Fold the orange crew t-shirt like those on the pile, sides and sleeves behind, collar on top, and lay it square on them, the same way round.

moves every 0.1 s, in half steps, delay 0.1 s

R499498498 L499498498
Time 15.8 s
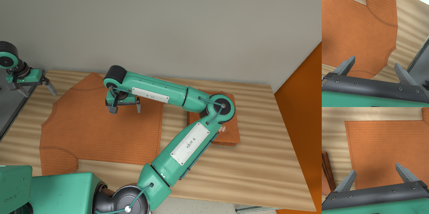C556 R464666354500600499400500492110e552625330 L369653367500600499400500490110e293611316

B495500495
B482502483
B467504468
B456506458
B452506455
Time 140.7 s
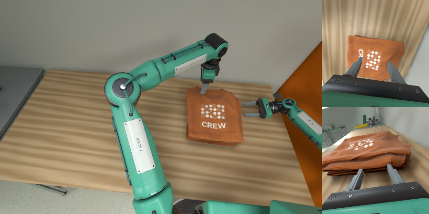C556 R623705386404528508508500600066e702679293 L551652382500600500510500599070e475600328

R477496500
R478496502
R475498501500502500500
R475498501
R477496500
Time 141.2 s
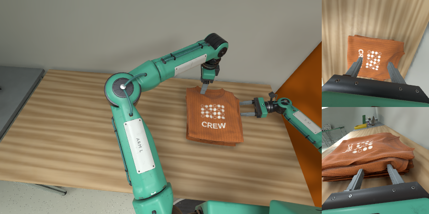C556 R617705387404528508509500600066e701680295 L551652382500600500510500599070e475600328

R479496500
R483498499
R487498499
hold
hold
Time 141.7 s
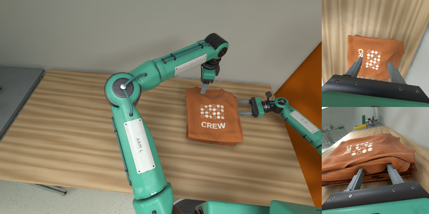C556 R614704387404528508509500600066e699680296 L551652382500600500510500599070e475600328

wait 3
R503498497
R509498495
R516498498
R522498496
R526496497
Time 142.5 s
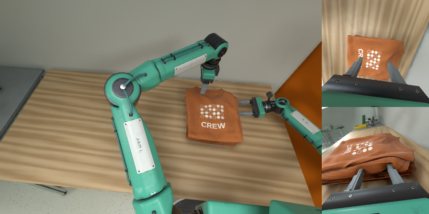C556 R616704387404528508509500600066e701680295 L551652382500600500510500599070e475600328

R528494496
R530492496
R532492495
R532490495500500494500
R529488494501500487500
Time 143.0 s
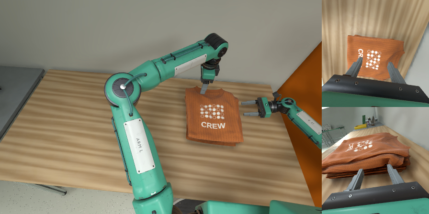C556 R625703386404528508509500600066e704678292 L551652382500600500510500599070e475600328

R528480494500500484500
R526472495498500480500
R522464496498500478500
R517460495498500478500
R510458493497500476500e510448507
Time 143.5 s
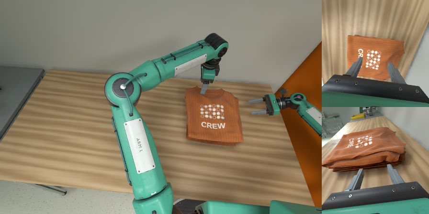C556 R632697385411544508509500600066e708668292 L551652382500600500510500599070e475600328

R504456491498500471500e508442512
R497452490497500468500
R489446491497500466500
R485442490497500466500
R480440487496500464500
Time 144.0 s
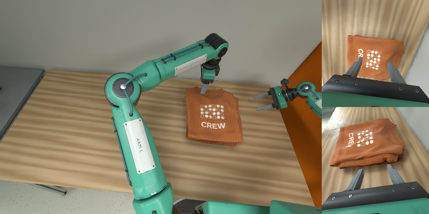C556 R632685383427568507509500600066e710652295 L551652382500600500510500599070e475600328

R478440487498500463500
R478440487498500463500
R475444486497500466500
R476446488497500466500
R476448488497500466500
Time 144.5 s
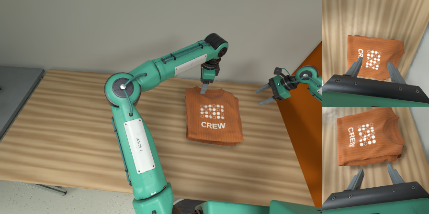C556 R626670380453588504509500600066e703635303 L551652382500600500510500599070e475600328

R473450487497500466500
R470452488497500468500
R470456488498500469500e446442532
R470460490498502471500
R472464489499502473500
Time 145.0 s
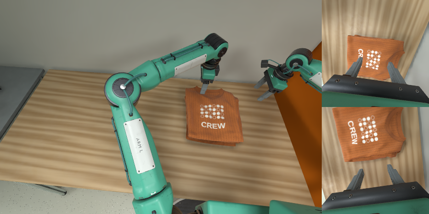C556 R619658377481598502510500600066e691620311 L551652382500600500510500599070e475600328

R476470490498500478500
R481476491497500482500
R486482494499500488500
R488486495500500492500
R493492496500500494500
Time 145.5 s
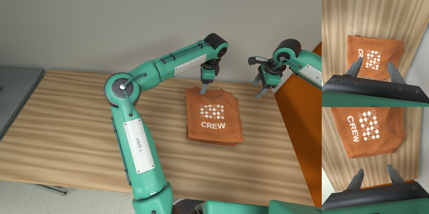C556 R614651376498600500510500599066e682613314 L551652382500600500510500599070e475600328

hold
hold
hold
hold
hold
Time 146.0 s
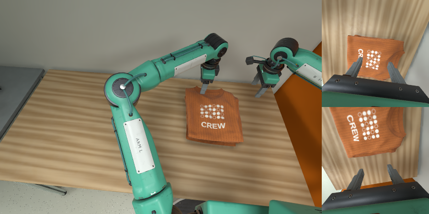C556 R613651376500600500511500599066e681612315 L551652382500600500510500599070e475600328

hold
hold
hold
hold
hold
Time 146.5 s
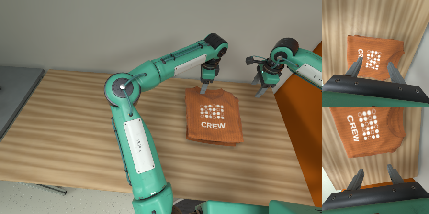C556 R613651376500600500510500599066e681612315 L551652382500600500510500599070e475600328

done
